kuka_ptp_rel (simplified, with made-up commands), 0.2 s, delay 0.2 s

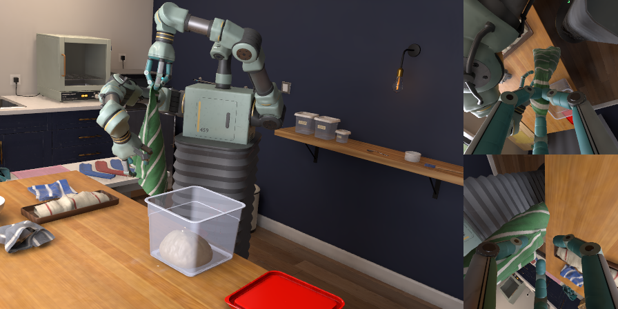R joints 105 14 -124 51 -94 144 -148, 498 -160 1120, -65 5 -76, 39 -84 -38, 47, tips 0 -32 146, 27 16 146, -27 16 147. L joints 139 -8 -91 68 -87 115 -172, 383 -149 1373, 14 -9 -99, -83 54 -17, 0, tips 0 8 144, 6 -1 143, -8 -5 144. Torso joints 445. Base. Camera 1901 460 1579, -95 -20 -25, -23 97 9

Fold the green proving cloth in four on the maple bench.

R: PTP_REL {A1 -0.97, A2 -1.71, A3 -1.41, A4 -2.00, A5 -0.35, A6 1.20, A7 -4.93}
R: GRIP(49.9)
R: SET_thumb({thumb_x 0.0, thumb_y -1.7, thumb_z 0.0})
R: SET_middle({middle_x -0.9, middle_y 1.1, middle_z 0.1})
L: GRIP(0.0)
